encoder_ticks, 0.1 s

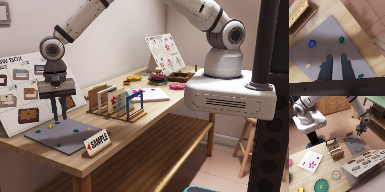R joints -43 54 80 0 47 -92, 524 434 868, -1 -1 -100, 70 71 -1, 16. Torso joints 543. Base. Camera -43 1089 1200, 36 -88 -31, -93 -37 0
1557,2658,2961,2046,2579,1001,16,543,0,0,2048

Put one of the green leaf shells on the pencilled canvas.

1547,2716,2923,2047,2554,1005,16,543,0,0,2048
